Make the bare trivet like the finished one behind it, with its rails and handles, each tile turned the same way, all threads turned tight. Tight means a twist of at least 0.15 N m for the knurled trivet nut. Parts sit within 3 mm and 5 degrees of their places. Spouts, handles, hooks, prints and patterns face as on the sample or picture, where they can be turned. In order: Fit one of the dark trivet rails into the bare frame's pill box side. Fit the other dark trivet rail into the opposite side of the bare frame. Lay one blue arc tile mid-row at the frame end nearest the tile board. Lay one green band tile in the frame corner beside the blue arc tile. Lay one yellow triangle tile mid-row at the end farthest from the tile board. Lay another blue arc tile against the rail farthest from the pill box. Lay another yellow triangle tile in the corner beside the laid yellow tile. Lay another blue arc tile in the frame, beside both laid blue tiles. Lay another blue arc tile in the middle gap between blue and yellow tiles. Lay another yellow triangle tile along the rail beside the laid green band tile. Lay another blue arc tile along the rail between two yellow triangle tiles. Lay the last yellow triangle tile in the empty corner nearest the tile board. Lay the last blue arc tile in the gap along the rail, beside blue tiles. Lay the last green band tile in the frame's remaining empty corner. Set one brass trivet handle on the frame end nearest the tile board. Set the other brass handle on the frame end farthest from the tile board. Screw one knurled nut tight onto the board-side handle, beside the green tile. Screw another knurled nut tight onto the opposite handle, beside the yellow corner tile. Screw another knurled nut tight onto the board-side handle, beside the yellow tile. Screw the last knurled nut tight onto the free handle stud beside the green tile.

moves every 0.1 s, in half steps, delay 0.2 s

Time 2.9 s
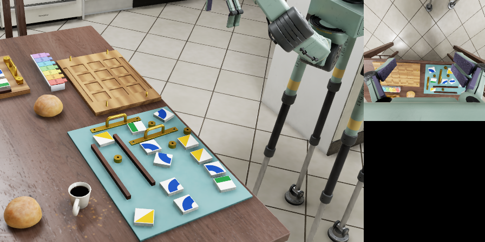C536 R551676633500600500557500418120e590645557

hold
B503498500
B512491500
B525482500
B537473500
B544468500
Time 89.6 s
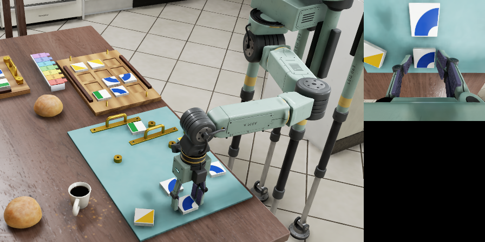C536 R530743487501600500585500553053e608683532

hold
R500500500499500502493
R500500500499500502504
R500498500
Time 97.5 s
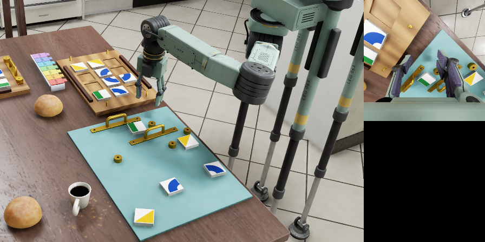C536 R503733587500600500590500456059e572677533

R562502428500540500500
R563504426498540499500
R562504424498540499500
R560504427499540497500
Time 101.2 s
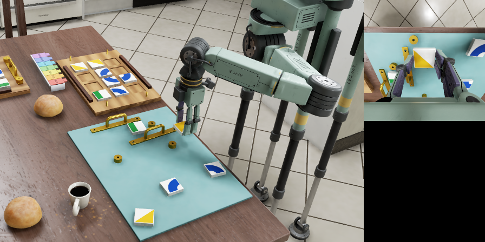C536 R522730563500600500553499415049e609679533

R412500572
R409500573
R411500574
R411500574
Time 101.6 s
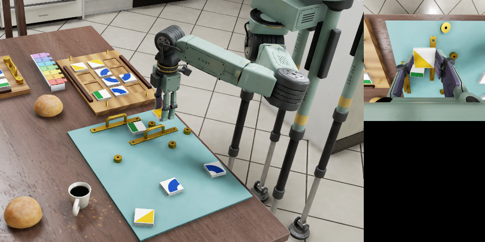C536 R503730577501600499553499415049e584675532

R412500572
R409500573
R409500573
R409500573
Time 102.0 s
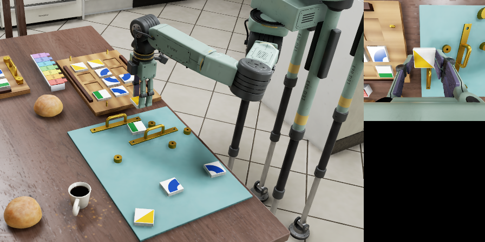C536 R485730592501600500553499415049e559673537

R411504574
R412506572
R412508572
R415512569
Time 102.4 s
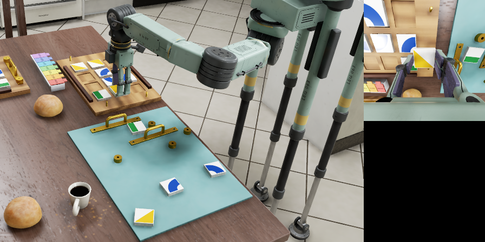C536 R469731605501600499553499415049e538673548

R425516562
R439520548
R457520532
R473522517
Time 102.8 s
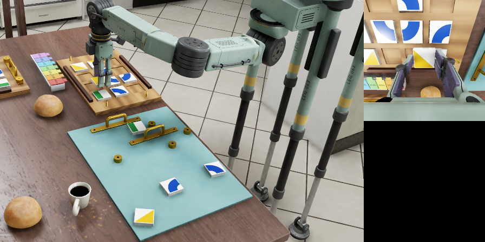C536 R452734619501600499553499415049e523675561

R489516506
R498508499
R501502498
hold
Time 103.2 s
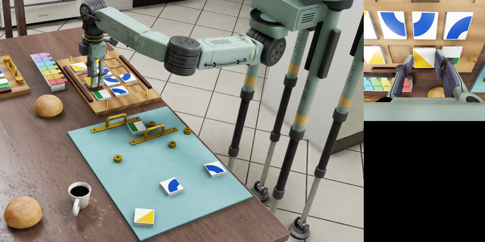C536 R449737620500600500553500415049e520677564

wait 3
R500502500
R500508500
R502512501
R502512501
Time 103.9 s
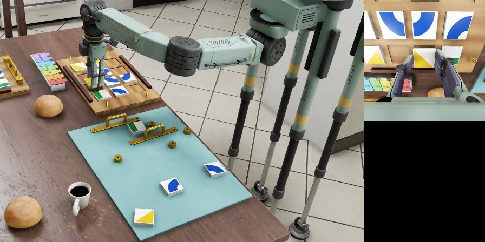C536 R449738620500600500553500415049e520677564

R501512498
R501512498
R500510500
hold
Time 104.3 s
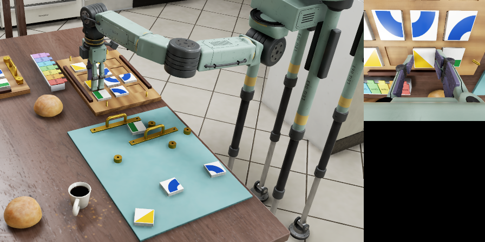C536 R450741620500600500553500415049e520679564

hold
R500502500500502500510
R500502500500502500504
hold
hold
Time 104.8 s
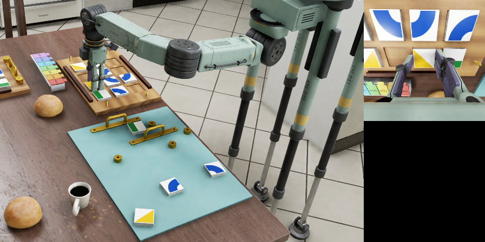C536 R450741620500600500552500415054e520679564

R500498500
R500490500
R500478500
R509470484500496500500
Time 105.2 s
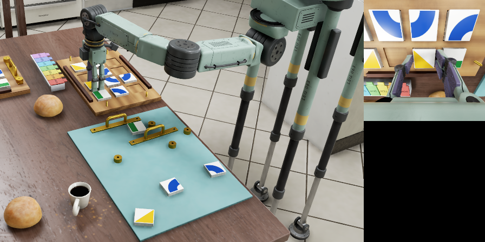C536 R450741620500600500552500415053e520679564

R522468462500492500500
R537472437500482500500
R546476419500472500507
R552482411501466498500
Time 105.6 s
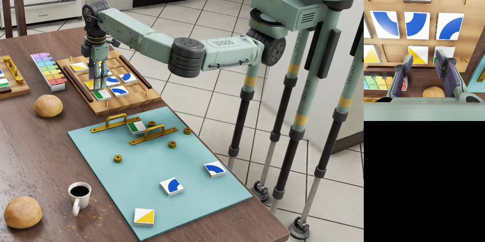C536 R455734611500600500560500420053e525675558

R554488405501462498500
R553492407500462500500
R553492407500462500500
R554492405501460498500
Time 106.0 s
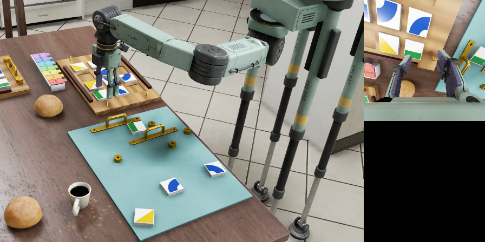C536 R466732592499600500579500438060e541673546

R553496407501462498500
R553498407499462497500
R553498407498462499500
R554498405500462500500
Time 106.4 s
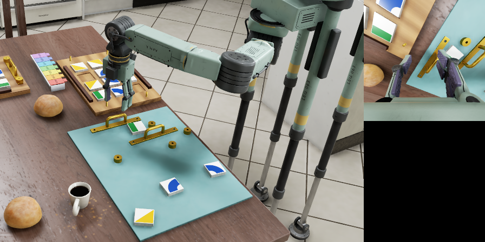C536 R476731576500600500591500459060e558672538

R553500407500462500500
R553500407501462498500
R553500407499462497500
R555502404498462499500
